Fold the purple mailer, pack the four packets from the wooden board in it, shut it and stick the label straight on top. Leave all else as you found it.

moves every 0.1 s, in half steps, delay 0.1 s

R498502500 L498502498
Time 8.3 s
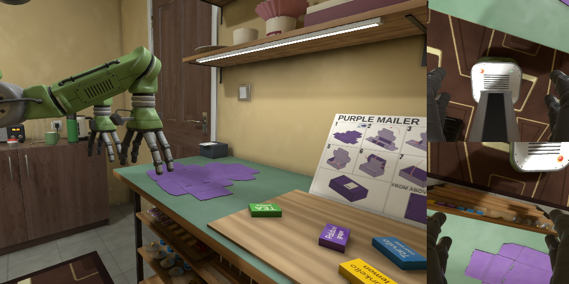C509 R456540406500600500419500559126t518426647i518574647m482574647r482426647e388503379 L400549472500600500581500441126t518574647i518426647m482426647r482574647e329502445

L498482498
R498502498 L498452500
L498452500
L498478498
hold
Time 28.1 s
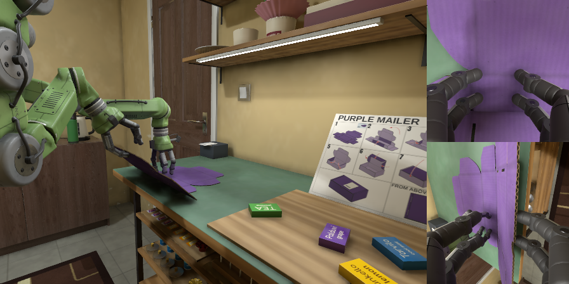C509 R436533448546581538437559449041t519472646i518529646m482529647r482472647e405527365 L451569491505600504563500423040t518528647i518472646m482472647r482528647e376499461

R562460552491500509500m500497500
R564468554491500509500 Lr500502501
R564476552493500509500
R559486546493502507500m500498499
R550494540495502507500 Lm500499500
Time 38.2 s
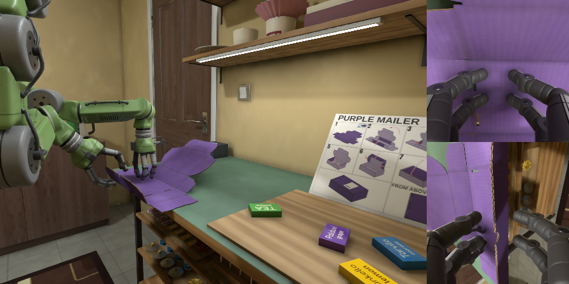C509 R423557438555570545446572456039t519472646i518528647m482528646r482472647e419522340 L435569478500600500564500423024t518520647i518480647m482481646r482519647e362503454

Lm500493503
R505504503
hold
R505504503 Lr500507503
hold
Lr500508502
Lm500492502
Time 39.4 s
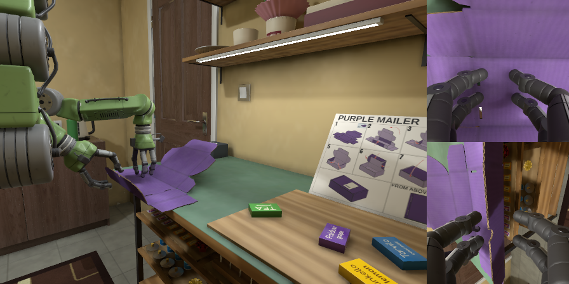C509 R419558434558565548449576459039t519472646i518528647m482528646r482472647e427522342 L434562480503600497564496423026t518521647i518479647m482472648r482528648e360500455

Re512502511 L475446556470500476500m500506498r500494498e480500519
R496504499 L471456571464500471500r500495499e488492528
L472460575461500469500e497488539
L478468572463504469500m500501500e504490546
L483480569469508466500
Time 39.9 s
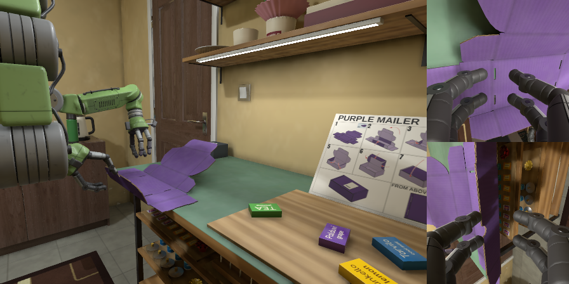C509 R417558433559564549450577459039t519472646i518528647m482528646r482472647e428522343 L428549496528589465556455430026t518521647i518479647m482478647r482521647e357500463

L490494562477512463500
L497512553484518460500
L502526544492522459500
L507532539498522458500
L511536537498522458500
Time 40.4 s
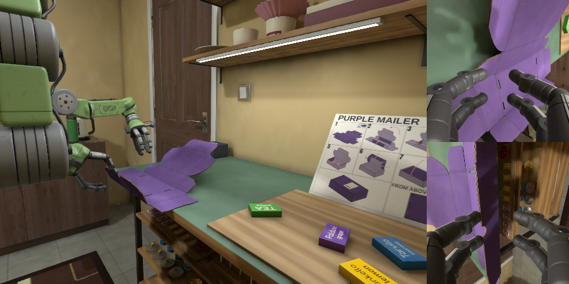C509 R417558433559564548450577459039t519472646i518528647m482528646r482472647e428522343 L428551510550568447521430431026t518521647i518479647m482479647r482521647e359502477

L513538535498524458500
L518540526497520464500
L529544508491516479500
L527534494491510491500
L515516494
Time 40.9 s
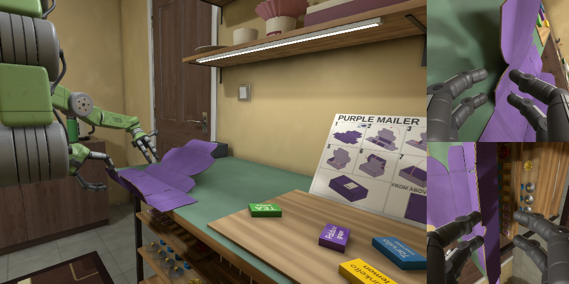C509 R417559434559564548450577459039t519472646i518528647m482528646r482472647e428522343 L434561515556549433490424436026t518521647i518479647m482479647r482521647e366503493

L503506495
hold
hold
L500502500500500500500
hold
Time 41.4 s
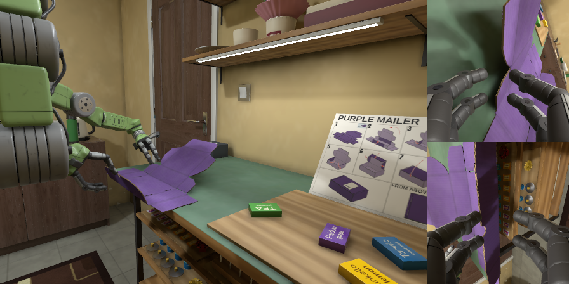C509 R417559433559564548450577459039t519472646i518528647m482528646r482472647e428522343 L435561515556549433490424436026t518521647i518479647m482479647r482521647e366504493

R497502496
hold
hold
hold
L517504477496504499500
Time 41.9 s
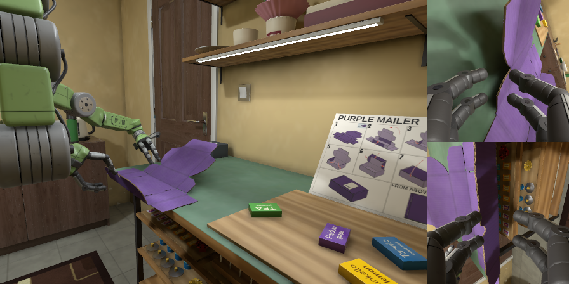C509 R417558433559564548450577459039t519472646i518528647m482528646r482472647e429522343 L435561515556549433490424436026t518521647i518479647m482479647r482521647e366504493

L536506457494506497500
L542506452491506495500
L536504455491506493500
L531504459491506491500
L527506462491506491500
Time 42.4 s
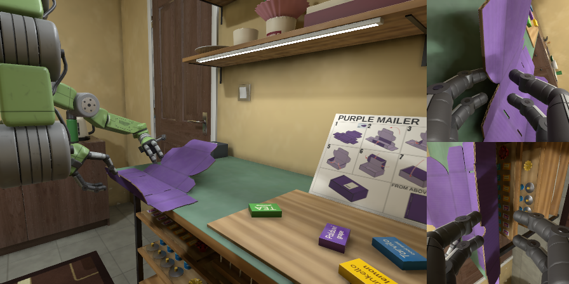C509 R417559433559564548450577459039t519472646i518528647m482528646r482472647e429522343 L445562503554541426482420443026t518521647i518479647m482479647r482521647e372504492

L526506466491508493500
L522504469491508493500
L513504480
hold
hold
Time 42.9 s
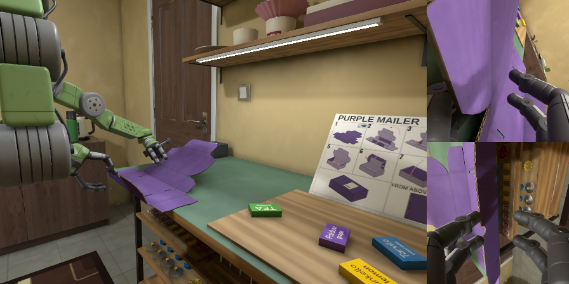C509 R417559433559564548450577459039t519472646i518528647m482528646r482472647e429522343 L449562497552534421476418449026t518521647i518479647m482479647r482521647e376504493

hold
Lt500495500i500505500m500505500r500494500
L500504502
L502506502t500495500i500505500m500505500r500494500
Lt500495500i500506500m500505500r500494500
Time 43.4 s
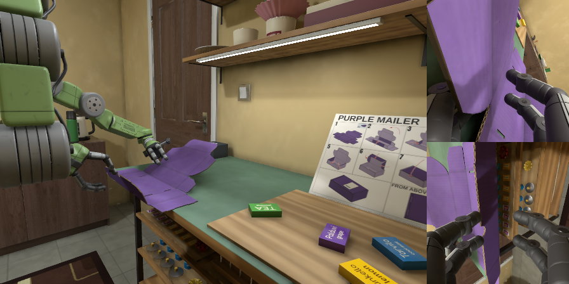C509 R417559433559564548450577459039t519472646i518528647m482528646r482472647e429522343 L449563497552534421476418449017t518516647i518483647m482483647r482516647e377504493

L502504500t500495500i500505500m500505500r500494500
L500504500t500495500i500506500m500505500r500494500
L500504500t500495500i500506500m500505500r500494500
Lt500495500i500506500m500506500r500494500
Lt500495500i500506500m500506500
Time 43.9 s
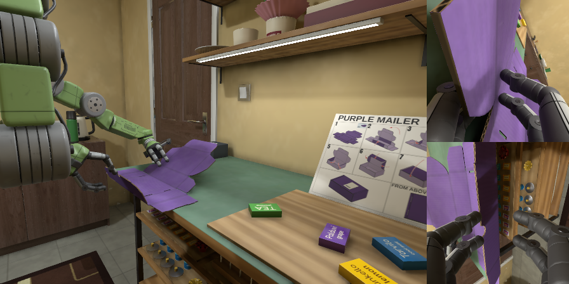C509 R417559433559564548450577459039t519472646i518528647m482528646r482472647e429522343 L450563497552534421476418449001t518509647i518491647m482489647r482507647e377504494

L498500500501502496500t500494497i500509495m500510495r500491495
L493492495507506477500t500483490i500526484m500526484r500475484
L489484491512512458500t500473482i500538471m500538472r500462471
L482482486515516451500t500472480i500541468m500540469r500460468
L482482484519518451500t500473482i500540469m500539471r500460469e484516484
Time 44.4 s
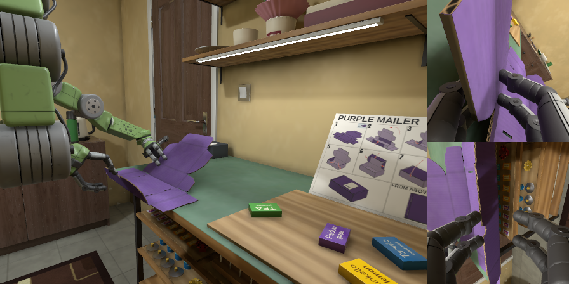C509 R417559433559564548450577459039t519472646i518528647m482528646r482472647e429522343 L447560495553527420452431445000t518505645i518493646m482493645r482505646e374506492

L482484484522518453500e481518478
L479486483524514456500
L477488481528508458500m500538472
L475492479531504459500
L473494478531502459500
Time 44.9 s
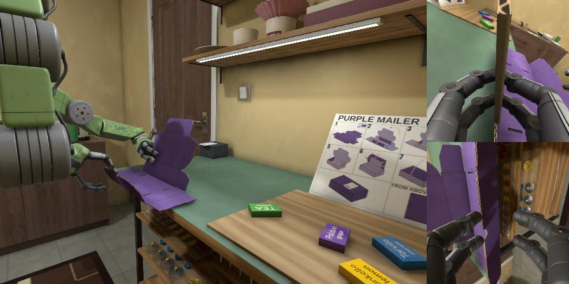C509 R417559433559564548450577459039t519472646i518528647m482528646r482472647e429522343 L442555491556526421426472439000t518505645i518493646m482493645r482505646e366513481

L473496478531502459500
L473502478531502459500
L475504479531502459500
L475508479531502461500
L473510480531500461500
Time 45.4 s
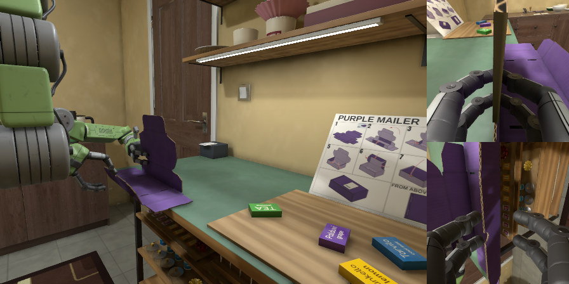C509 R417559433559564548450577459039t519472646i518528647m482528646r482472647e429522343 L435555485565526429424518438000t518505645i518493646m482493645r482505646e355519467

L473514478531500459500
L475518479531502459500
L477520481531502459500
L477522483531502461500
L482522484528500468500
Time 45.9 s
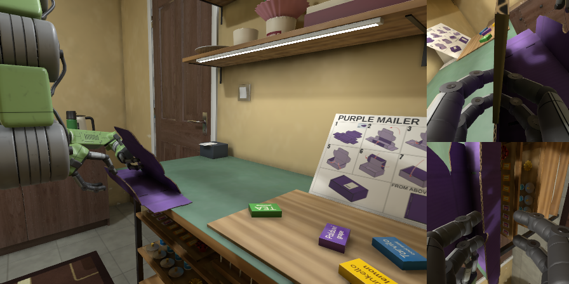C509 R417558433559564548450577459039t519472646i518528647m482528646r482472647e429522343 L429558480573521435439561450000t518505645i518493646m482493645r482505646e348524457

L486520488520500473500
L491514491514500482500
L495510495509500491500
hold
L500504500500500500500
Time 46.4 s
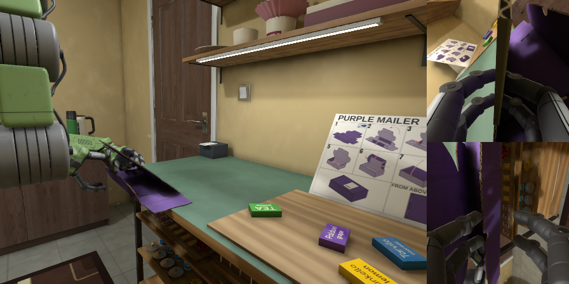C509 R417558433559564548450577459039t519472646i518528647m482528646r482472647e429522343 L427561479576517438449575458000t518505645i518493646m482493645r482505646e346525454

L507496505490500514500
L514488510480500527500
L520484515471500536500
L525482519464500543500
L527484522462500546500
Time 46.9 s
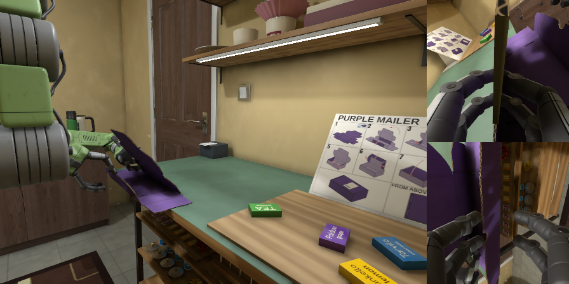C509 R417558433559564548450577459039t519472646i518528647m482528646r482472647e429522343 L431557482571522433432549444000t518506645i518494646m482493645r482505646e349523460

L528488524464500545500
L528492524464500545500
L530496524462500546500
L530500524462500546500
L528504524464500545500
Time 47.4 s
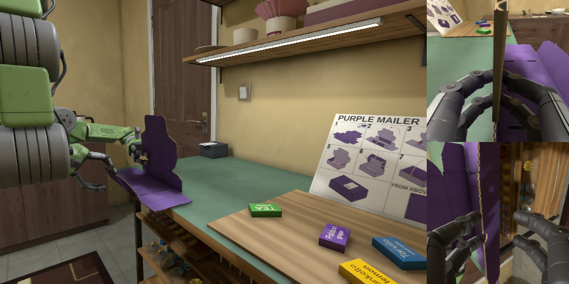C509 R417559433559564548450577459039t519472646i518528647m482528646r482472647e429522343 L439555488560525424422494437000t518506645i518494646m482493645r482505646e361516475

L525508523468500543500
L525510519469498539500
L518510514476498532500
L512508511483500523500
L507504505491500511500
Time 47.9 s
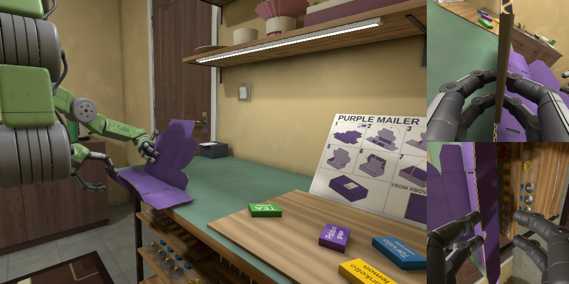C509 R417559433559564548450577459039t519472646i518528647m482528646r482472647e429522343 L444557493551523417431453445000t518506645i518494646m482493645r482505646e372508489

L502502502
L500502500500498500500
hold
Lt500479487i500532479m500530481r500468479
Lt500492496i500512494m500511495r500488494
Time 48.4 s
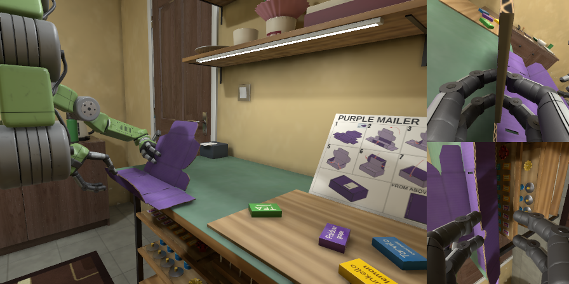C509 R417559433559564548450577459039t519472646i518528647m482528646r482472647e429522343 L445557493552523417433451445000t518506645i518494646m482493645r482505646e373508490

Lt500501500i500500501m500500501r500500501
Lt500501500i500499500m500499500r500501500
L498502498t500501499i500499499m500499499r500501499
Lt500501499i500499499m500498499r500501499
Lt500505500i500494500m500495500r500506500
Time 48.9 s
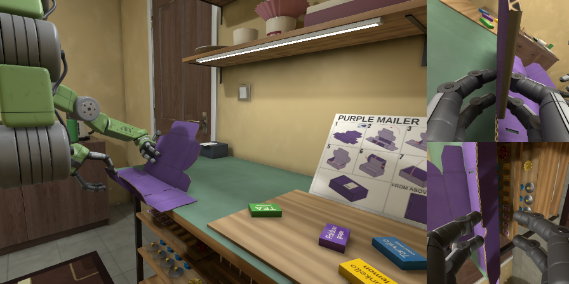C509 R417559433559564548450577459039t519472646i518528647m482528646r482472647e429522343 L444557493552523417433451445002t518509645i518491646m482490645r482508646e372508489

Lt500512501i500487500m500487501r500515500
Lt500517501i500483500m500484501r500518500
Lt500518501i500482501m500482501r500519501
Lt500518500i500482500m500482500r500518500
Lt500518500i500482500m500481500r500518500
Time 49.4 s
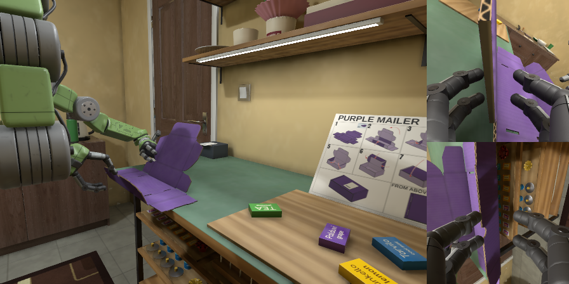C509 R417559433559564548450577459039t519472646i518528647m482528646r482472647e429522343 L444557493552523417432451445047t518532647i518469647m482469647r482531647e372508490

Lt500518500i500482500m500481500r500518500
Lt500517500i500482500m500481500r500518500
Lt500517500i500482500m500482500r500518500
Lt500517500i500482500m500482500r500518500
Lt500517500i500482500m500482500r500518500
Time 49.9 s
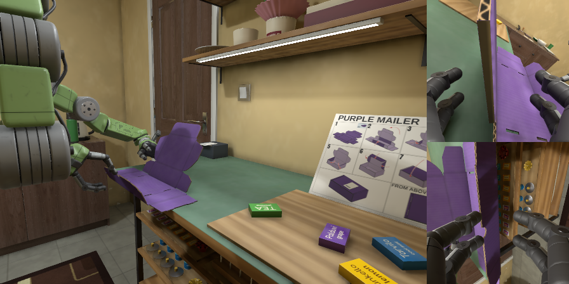C509 R417559433559564548450577459039t519472646i518528647m482528646r482472647e429522343 L444557493552523417432451445104t518561647i518441647m482439647r482560647e372508490

Li500485499m500487499r500514499
Lt500507500
Lt500504500i500497500r500503500
Lt500501500m500499500
hold
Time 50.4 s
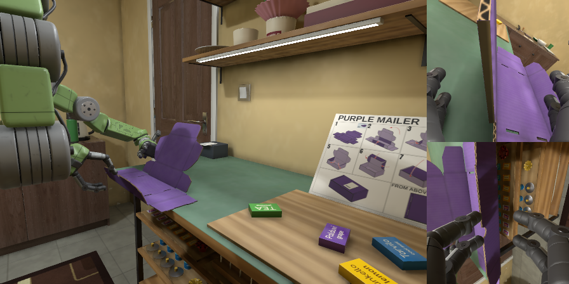C509 R417559433559564548450577459039t519472646i518528647m482528646r482472647e429522343 L444557493552523417432451445126t518574647i518426647m482426646r482574647e372508490

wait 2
L498502502
L483502521500498502500
L465500539503494504500
L458500548503492504500e475496512
L456498548505494503500e478494515
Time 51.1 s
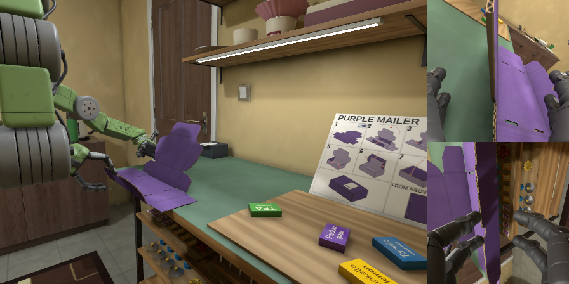C509 R417559433559564548450577459039t519472646i518528647m482528646r482472647e429522343 L440557499554524419435451442126t518574647i518426647m482426647r482574647e369507492

L455494551510496503500e478490513
L455490551520498501500e477490507
L461486540530506500500e479494495
Re500500500 L470480528540512498500e486492484
L474478520544516496500
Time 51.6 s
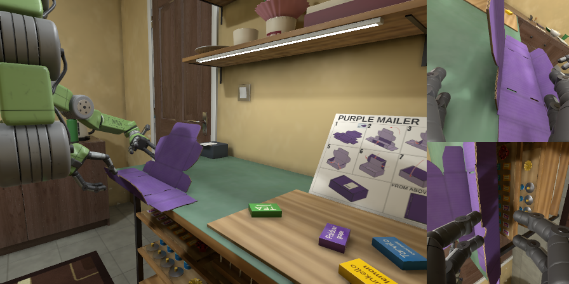C509 R417559433559564548450577459039t519472646i518528647m482528646r482472647e429521343 L428554512554539425436462434126t518574647i518426647m482426647r482574647e363506492

L478480515544516496500
L480480513544516496500
L480480513544518496500
L483484508542522496500
L489488506538524497500
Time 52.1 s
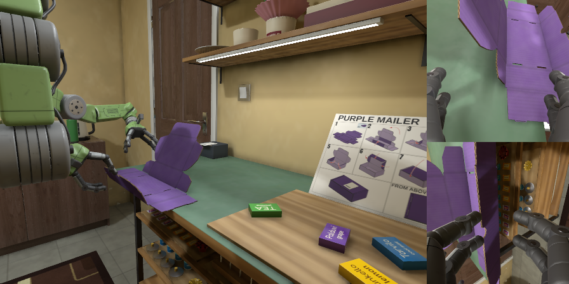C509 R417559433559564548450577459039t519472646i518528647m482528646r482472647e429521343 L422549517546566441424494435126t518574647i518426647m482426647r482574647e360506484

L492492501536526497500
Re500502500 L495494495536530497500e503490479
L499496492534532497500
Re500502500 L501498492534532499500e503488477
L501498490534532499500e503490475
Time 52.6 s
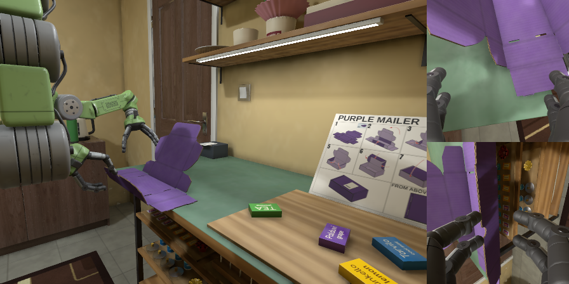C509 R417559433559564548450577459039t519472646i518528647m482528646r482472647e429522343 L420547517534583456410515459126t518574647i518426647m482426647r482574647e360506478

L501498490534532499500e500498472
L499498490534532497500e498502470
Re500498500 L499498490532532498500e496512472
L499498492534530499500
L499500492532528500500
